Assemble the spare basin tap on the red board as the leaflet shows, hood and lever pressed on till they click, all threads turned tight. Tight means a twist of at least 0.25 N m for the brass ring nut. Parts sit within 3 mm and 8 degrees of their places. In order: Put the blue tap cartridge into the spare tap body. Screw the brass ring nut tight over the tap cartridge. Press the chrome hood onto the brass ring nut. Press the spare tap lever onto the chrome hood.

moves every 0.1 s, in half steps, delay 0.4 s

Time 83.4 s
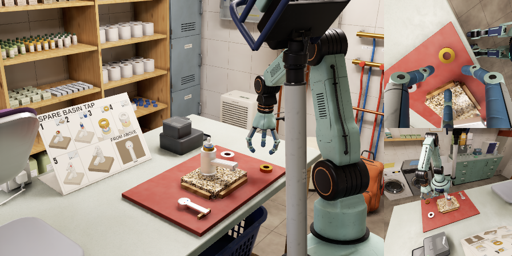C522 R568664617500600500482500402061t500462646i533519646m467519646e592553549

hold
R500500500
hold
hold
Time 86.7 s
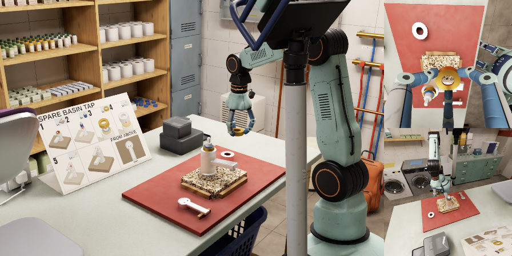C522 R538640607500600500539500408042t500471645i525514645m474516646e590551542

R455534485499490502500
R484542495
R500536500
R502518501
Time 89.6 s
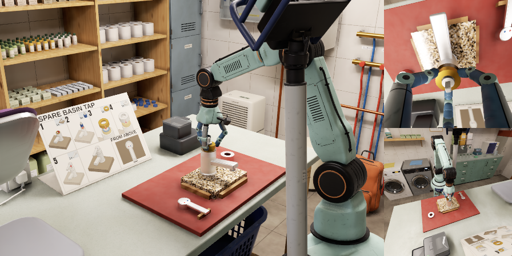C522 R514651599500600500400500491042t500472645i525515645m475516646e577556548

R502506504500604500500
R502506504501604498500
R502506504501604498500
R502506504500602500500
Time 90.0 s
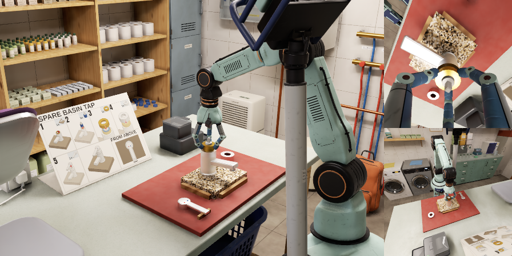C522 R514651599499600500424499565042t500471645i525515645m475516646e577556548

R502506504500604500500
R503506502500604500500
R503506502500604500500
R503506502500604500500
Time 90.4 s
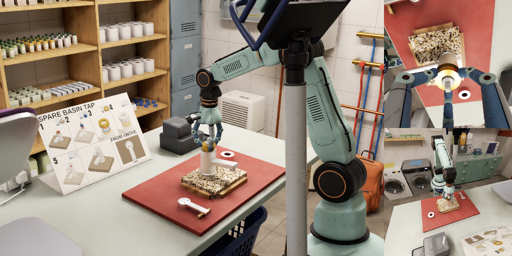C522 R514651599500600500493500600042t500471645i525514645m475515646e577556548

R503506502501604498500i462482476m539476470
R502506501501606498500
R502506501500606500500m539476471
R502506501500606500500m539477472
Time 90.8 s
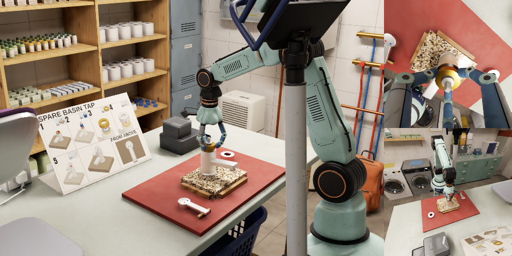C522 R514651599499600500565501576042t500471645i524514645m474515646e577556548

R502506501500596500500
R502506501500580500500
R502506501501556498500
R500506500501526498500
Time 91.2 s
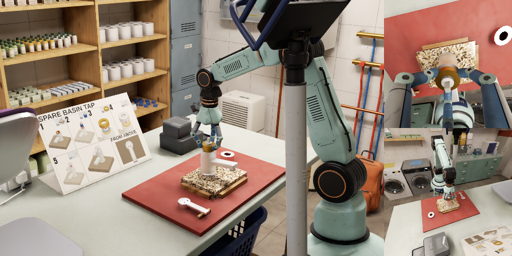C522 R514651599499600500600501507042t500471645i524515645m474515646e577556548

Ri464481477
hold
hold
R500502500498496499500t500516494i480490491m522487489
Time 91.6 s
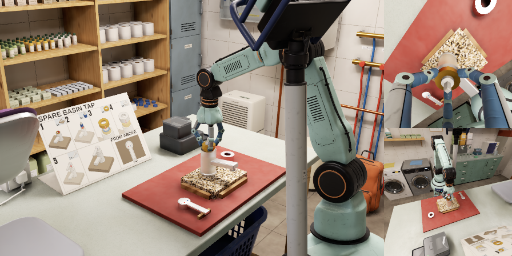C522 R514651599500600500590501457042t500471645i524515645m474515646e577556548

R500498500498488499500t500499500i499500500m501500500
R501500498500472500500t500498500i502501500m499501500
R501500498500452500500t500497500i502501500m499501500
R500500500500428500500
R500500500500408500500
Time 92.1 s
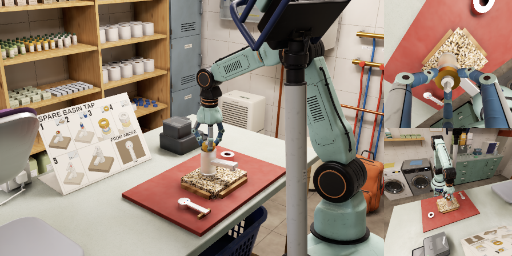C522 R514651599500600500590500456042t500471645i524515645m474515646e577556548

R500500500500398500500
R500500500498400499500
R500500500498396499500
R500500500499398502500
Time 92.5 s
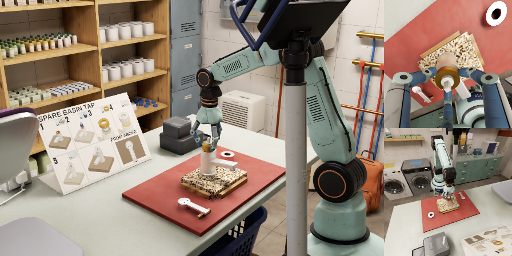C522 R514651599500600500600500490048t500467645i526517646m471516646e577556548

R500500500499398502500i500499500
R500500500500400500500
R500500500500400500500
R500500500498398499500
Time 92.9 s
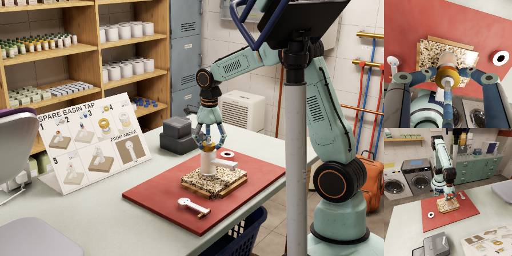C522 R514651599500600500578500563049t500467645i526517646m471516646e577556548

R500500500498398499500
R500500500500400500500
R501500498500398500500i499499499
R501500498500398500500
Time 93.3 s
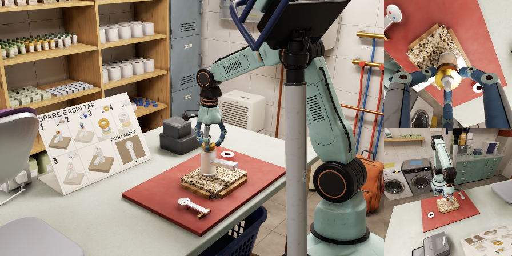C522 R514651599500600500512500599049t500467645i527517646m471516646e577556548

R502500501498400499500t500501500
R502500501498396499500
R500500500498398499500t500501500
R500500500500398500500
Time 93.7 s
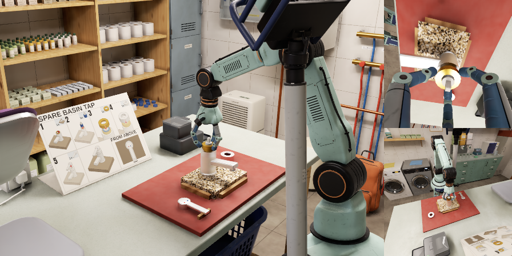C522 R514651599500600500438500579049t500467645i527517646m471516646e577556548

R500500500499398502500i498498500
R500500500499398502500
R500500500500398500500
R500500500500398500500
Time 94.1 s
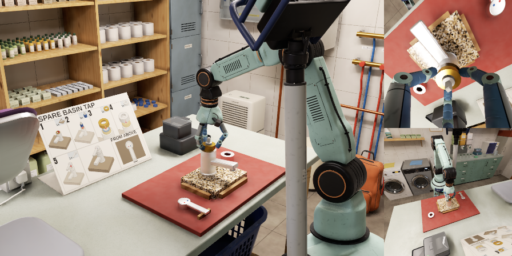C522 R514651599500600500401500514049t500468645i527517645m471516646e577556548

R500500500500398500500i498498499
R502500501500398500500
R499500502500398500500
R499500502500400500500t500503501i502500501m499501500
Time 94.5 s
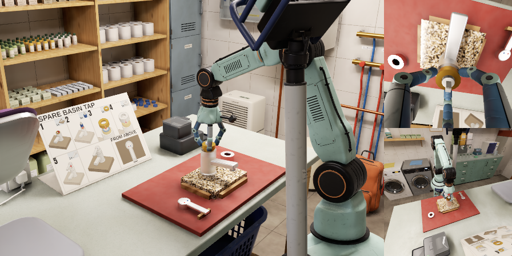C522 R514651599499600500420499440048t500468645i527517646m471516646e577556548

R500500500500414500500t500503500i495496499m507497498
R500500500500432500500t500516495i479487491m523487491
R500500500500460500500t500527487i465479479m536480479
R500500500t500530484i463478474m538479475
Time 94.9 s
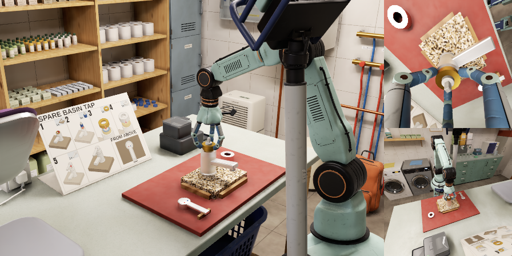C522 R514651599500600500485500401048t500468645i526517645m471516646e577556548

Rt500529485
hold
R500500500500506500500
R500500500500528500500
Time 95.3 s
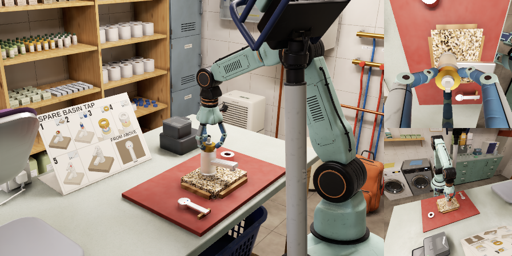C522 R514651599500600500535500406043t500471645i525515645m473514645e577556548

R500500500500554500500
R500500500500578500500
R500500500501594498500
R500500500501600498500
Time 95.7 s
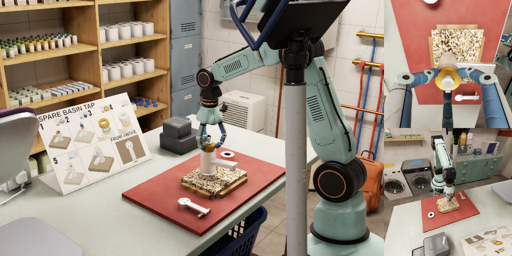C522 R514651599500600500534500406042t500471645i525514645m474514645e577556548

R500498500502602501500
R500498500502602501500
R500500500500600500500
R499500502500604500500
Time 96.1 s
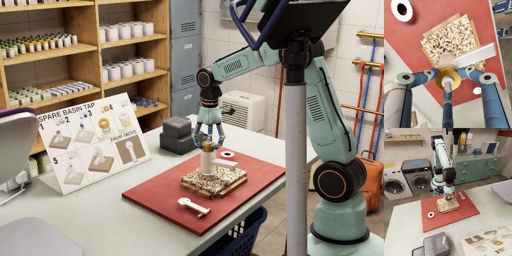C522 R514651599500600500479500402042t500472645i525514645m474514645e577556548

R499500502501602498500i462480475m537480476
R499500502501602498500
R501500503500602500500
R501500503500600500500
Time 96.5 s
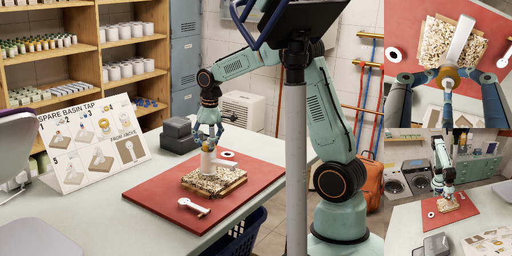C522 R514651599499600500417499444042t500471645i525514645m474515645e577556548

R501500503500602500500
R501500503501602498500
R501500503501602498500
R502500501501602498500
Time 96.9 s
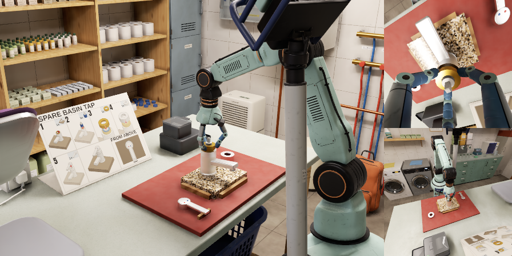C522 R514651599500600500402500518042t500471645i526514645m474515645e577556548

R502500501502604501500i462481474
R502500501502604501500
R502500501500602500500
R502500501498604499500
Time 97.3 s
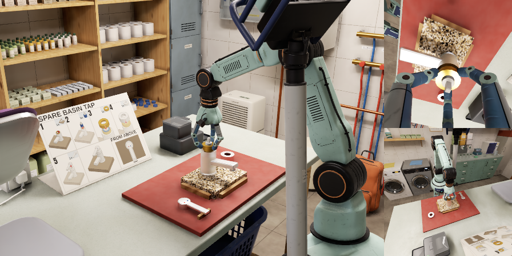C522 R514651599500600500442500581042t500471645i526514645m474514645e577556548

R503500502501602498500
R502500501501602498500
R502500501500600500500
R503500502500604500500
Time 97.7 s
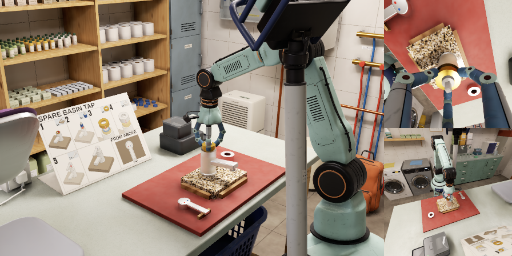C522 R514651599499600500516500599042t500471645i525514645m474514645e577556548

R503500499500602500500t500522490i469485483m530485484
R503500499500604500500t500508497i489495496m511495496
R503500499500602500500t500499500i501500500m499500500
R503500499501588498500t500497500i502501500m498501500
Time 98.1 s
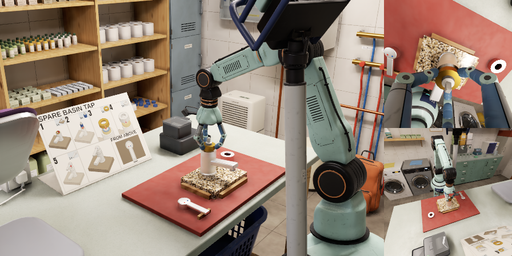C522 R514652599500600500580500560042t500471645i525514645m474514645e577556548

R500500500501564498500
R500500500500512500500
R500500500500458500500t500501500i500501500
R500500500500422500500
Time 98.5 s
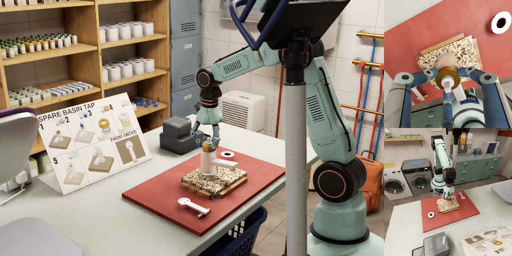C522 R514651599499600500599501487045t500470645i526515645m473515645e577556548

R500500500500404500500
R500500500500400500500
R500500500498396499500
R500500500498398499500t500501499
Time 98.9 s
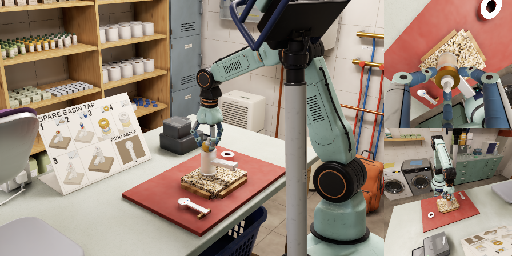C522 R514651599500600500597500475049t500467645i528516645m471515645e577556548

R500500500499398502500
R502500501499398502500
R502500501498398499500t500501500
R500500500498396499500
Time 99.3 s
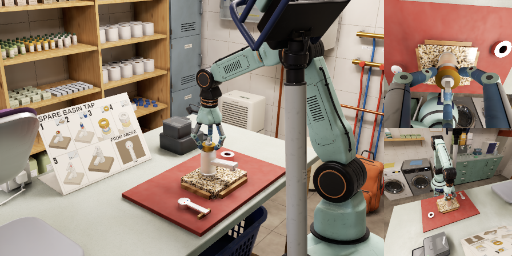C522 R514651599500600500588500548049t500467645i528516645m471515645e577556548

R500500500500396500500i500499500
R500500500500396500500
R500500500500396500500
R500500500498396499500
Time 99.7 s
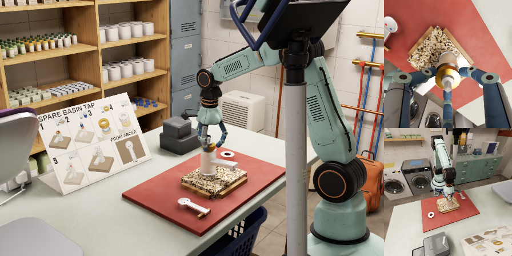C522 R514651599500600500528500596049t500468645i528517645m471515645e577556548

R500500500498396499500t500501500
R500500500499396502500i499499500
R500500500499398502500
R500500500500396500500
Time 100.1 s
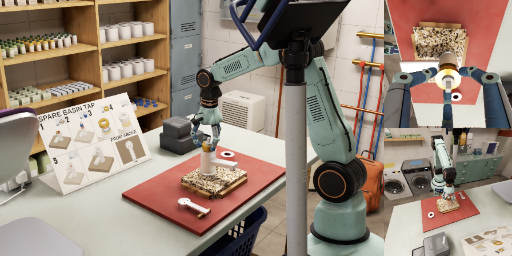C522 R514652599500600500452500588049t500468645i528516646m471515645e577556548

R500500500500396500500
R500500500498400499500
R500500500500396500500
R500500500500396500500t500499500i499500499
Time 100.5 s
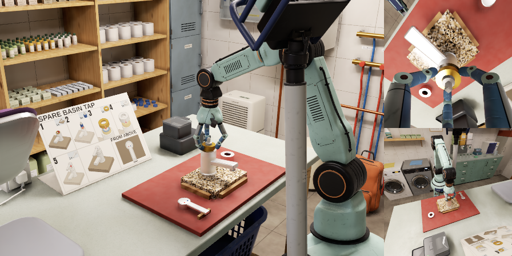C522 R514651599499600500404499529048t500468645i528516646m471515645e577556548

R500500500500398500500
R500500500500398500500
R500500500500394500500t500501500
R500500500500398500500t500501500
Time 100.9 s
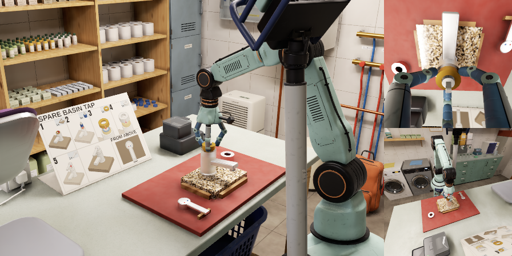C522 R514652599499600500412499452048t500469645i528516646m471515645e577556548

R500500500500400500500t500502501i503501501m504499501
R500500500500412500500t500502500i496497500m506498499
R500500500500432500500t500516495i479488492m522489491
R502500501500462500500t500527487i465480480m534481479
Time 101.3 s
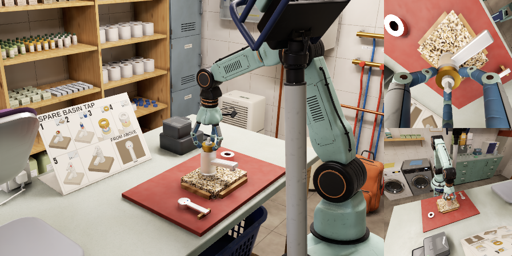C522 R514651599500600500472500404049t500468645i528516645m471516645e577556548

R502500501500488500500t500530485i464479476m538479475
hold
Ri466479477
R500498500500504500500
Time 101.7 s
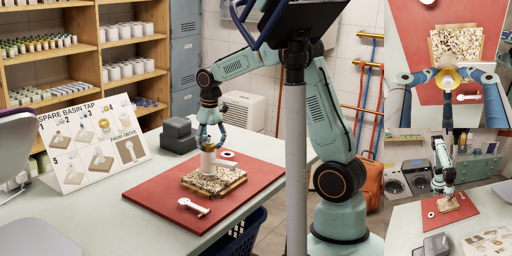C522 R514652599500600500536500407045t500470645i526515645m473515646e577556548

R500498500500528500500
R500498500500556500500
R500498500500580500500
R500498500500594500500
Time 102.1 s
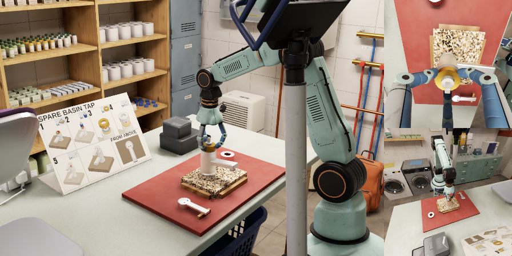C522 R514652599500600500541500409042t500471645i524515645m473514645e577556548

R500498500500602500500m536478475
R500498500501602498500
R500498500501604498500
R502498501502602501500
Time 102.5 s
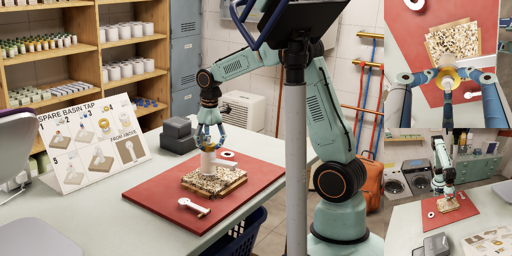C522 R514652599500600500504500400042t500471645i525514645m474515645e577556548

R502498501502604501500
R501498503500606500500i465481477m535477475
R501498503500604500500
R502498501500602500500
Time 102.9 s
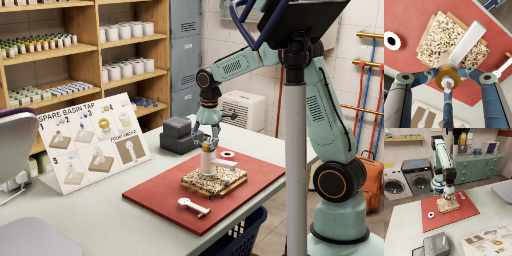C522 R514652599500600500433500426042t500471645i525514645m474515645e577556548

R502498501501602498500
R501498503501602498500
R502498501500602500500
R502498501502604501500
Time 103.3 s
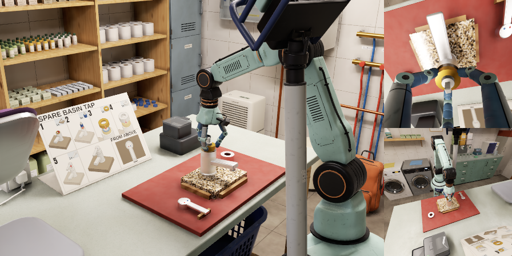C522 R514652599500600500400500496042t500471645i525514645m474515645e577556548

R502498501501602498500
R502498501500602500500
R502498501500604500500
R502498501501604498500
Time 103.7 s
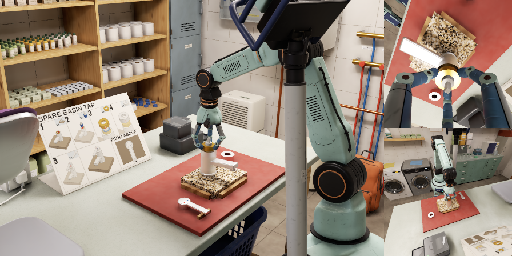C522 R514652599500600500426500567042t500471645i525514645m474514645e577557549

R502498501501604498500
R503498499500602500500
R503498499500602500500t500529485m535477475
R503498499501602498500
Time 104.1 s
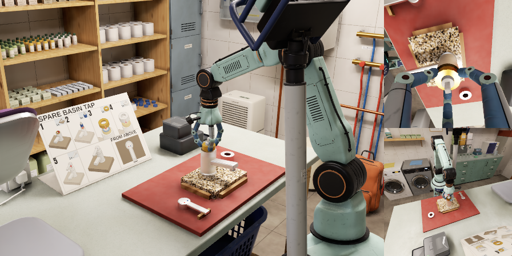C522 R514652599499600500494500600042t500471645i525514645m474514645e577556549

R503498499501602498500
R503498499500602500500t500523490i473484485m528481484
R501498498500602500500t500508497i490494496m510493496
R501500498501600498500t500499500i501500500m499501500
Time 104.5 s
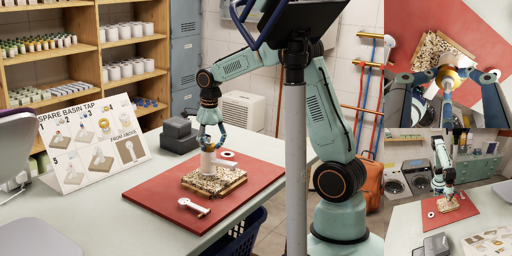C522 R514652599499600499567501574042t500471645i525514645m474514645e577556549

R500500500501588498500t500498500i502501500m498501500
R500500500500564500500
R500500500500514500500i500501500
R500500500500458500500
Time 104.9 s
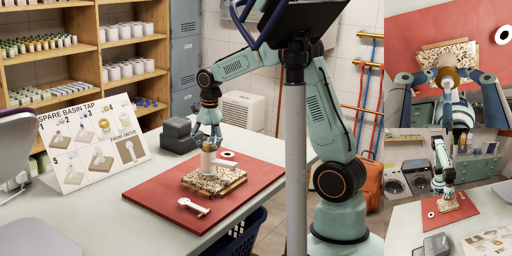C522 R514652599500600500600501507043t500470645i525514645m473514645e577556549

R500500500500422500500
R500500500500404500500
R500500500500400500500
R500500500500398500500
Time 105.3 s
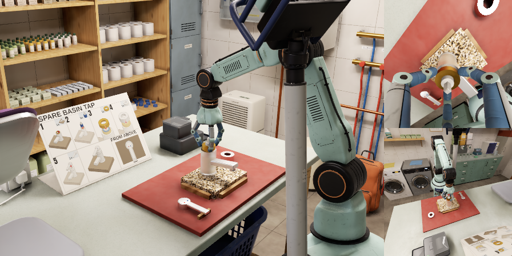C522 R514652599500600500594500465048t500468645i527515645m471515646e577556549

R500500500498396499500
R500500500498394499500
R500500500499398502500
R500500500499398502500
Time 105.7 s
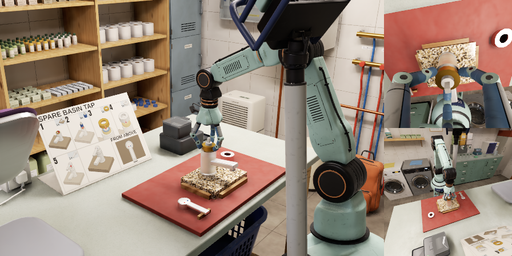C522 R514652599500600500595500531048t500467645i527516645m471515646e577556548

R502500501498398499500
R500500500498396499500
R500500500500398500500
R501500498500396500500
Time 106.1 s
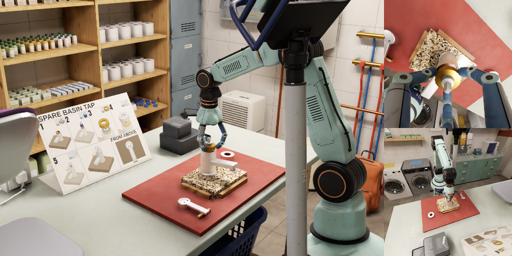C522 R514652599500600500546500589049t500467645i527516645m471515646e577556548

R500500500500398500500
R500500500498398499500
R500500500498396499500t500501500i499498499
R500500500499396502500i498498499
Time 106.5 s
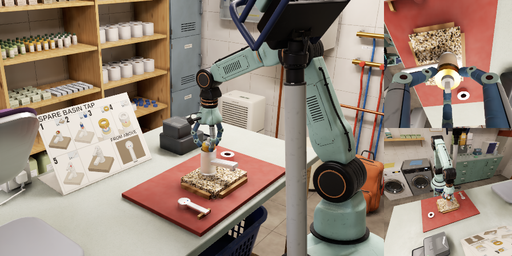C522 R514652599500600500470500595049t500467645i528516646m471515646e577556548

R502500501499396502500
R502500501500396500500
R500500500500396500500
R500500500500396500500
